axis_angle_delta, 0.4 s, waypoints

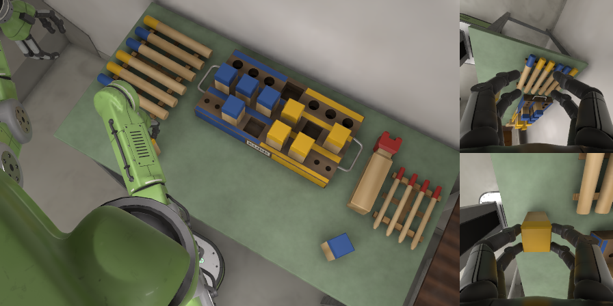R 318 109 115, 0 0 -100, 100 -4 0, 42, tips 18 -29 146, 18 30 146, -18 30 146, -18 -29 146. L 414 425 229, 24 -28 -93, 93 33 14, 52, tips 19 34 146, 18 -34 146, -18 -34 146, -18 34 146. Base. Camera 110 -306 1199, 26 17 -95, 50 -87 -2

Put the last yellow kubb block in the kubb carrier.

right position: 0.0 0.1 1.4; gripper: 2.7; thumb: 0.0 2.3 -0.9; index: 0.0 -3.3 -1.4; middle: 0.0 -3.4 -1.4; ring: 0.0 3.4 -1.3
left position: 0.0 0.0 0.0; gripper: 5.2; thumb: 0.0 0.0 0.0; index: 0.0 -0.1 0.0; middle: 0.0 -0.1 0.0; ring: 0.0 0.0 0.0
base: 0.0 0.0 0.0
